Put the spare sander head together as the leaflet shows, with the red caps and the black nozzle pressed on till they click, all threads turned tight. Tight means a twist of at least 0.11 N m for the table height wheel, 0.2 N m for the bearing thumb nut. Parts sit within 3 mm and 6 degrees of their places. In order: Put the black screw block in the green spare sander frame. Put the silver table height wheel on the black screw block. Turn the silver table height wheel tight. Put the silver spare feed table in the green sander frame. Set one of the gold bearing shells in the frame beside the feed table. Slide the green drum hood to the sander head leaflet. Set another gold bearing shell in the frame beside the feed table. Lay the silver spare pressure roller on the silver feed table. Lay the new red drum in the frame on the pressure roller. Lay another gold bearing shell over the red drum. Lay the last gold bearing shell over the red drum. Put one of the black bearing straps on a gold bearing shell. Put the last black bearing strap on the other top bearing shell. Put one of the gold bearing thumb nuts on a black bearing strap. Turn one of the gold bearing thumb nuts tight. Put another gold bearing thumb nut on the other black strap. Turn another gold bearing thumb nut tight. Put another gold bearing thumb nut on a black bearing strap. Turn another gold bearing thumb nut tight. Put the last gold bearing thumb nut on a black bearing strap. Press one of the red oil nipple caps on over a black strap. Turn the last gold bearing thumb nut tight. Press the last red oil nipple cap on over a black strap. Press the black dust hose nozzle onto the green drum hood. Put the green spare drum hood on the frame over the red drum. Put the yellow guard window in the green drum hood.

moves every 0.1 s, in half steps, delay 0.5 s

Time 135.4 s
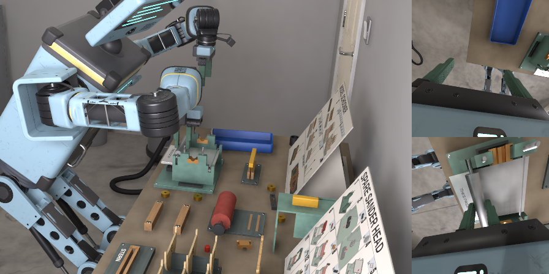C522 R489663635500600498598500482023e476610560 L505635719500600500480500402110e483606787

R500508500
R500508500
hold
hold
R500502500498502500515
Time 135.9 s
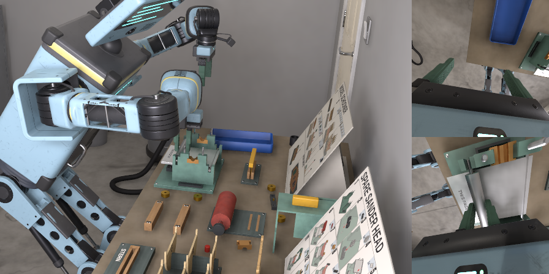C522 R489666635500600498598500482023e476611560 L505635719500600500480500402110e483606787

R500502500498502500506
hold
hold
hold
hold
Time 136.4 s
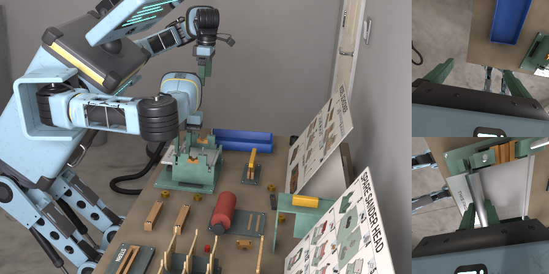C522 R489667635500600499598500481024e476612560 L505635719500600500480500402110e483606787

R500470500
R502438496
R510418475e481456481
R522414446500498500537e467456464
R536436413e454478441
R546468390e447502432
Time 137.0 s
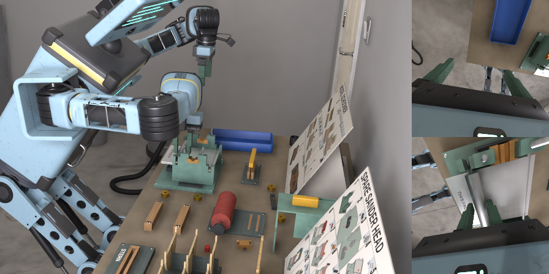C522 R489665635500600498598500481029e476611560 L505635719500600500480500402110e483606787

R549494378500500502500e445518432
R551504378e445522438
R549518378500500500500e448526446
R547526380e455524457
R547534382e461524465
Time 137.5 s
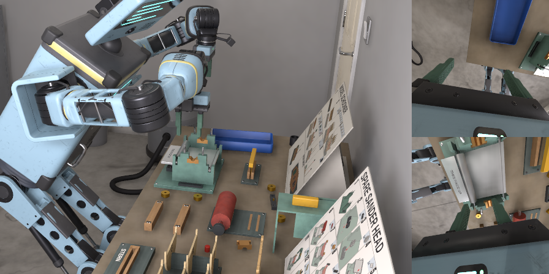C522 R497647618500600499598500482063e466604549 L505635719500600500480500402110e483606787

R548542386e466524472
R544548394
R537552409500500500500
R527550438
R515544465
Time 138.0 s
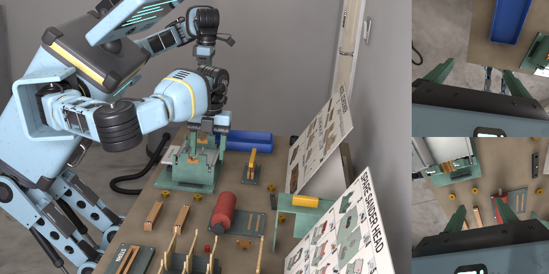C522 R510652585499600500598501482066e453610535 L505635719500600500480500402110e483606787

R507526485
hold
hold
R500500500
R500504500
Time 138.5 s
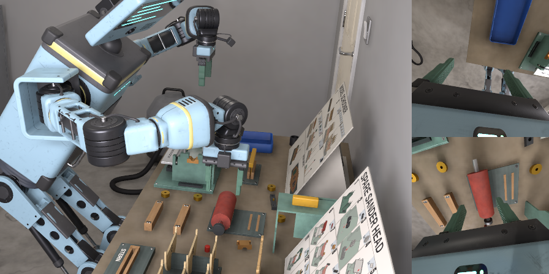C522 R519665564499600500598501482066e449617531 L505635719500600500480500402110e483606787

R502518502502500498500
R502532504
R500540502
R500540502
R500536502
R500532502
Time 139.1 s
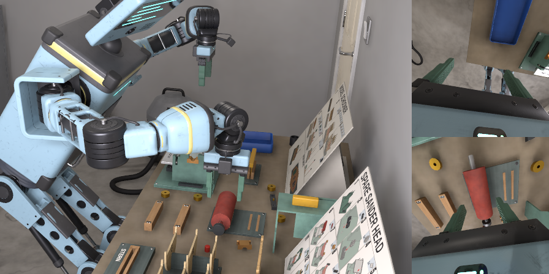C522 R519668563500600500598500482066e449618531 L505635719500600500480500402110e483606787

R500518500
hold
R500500500
hold
R500500500500500500472
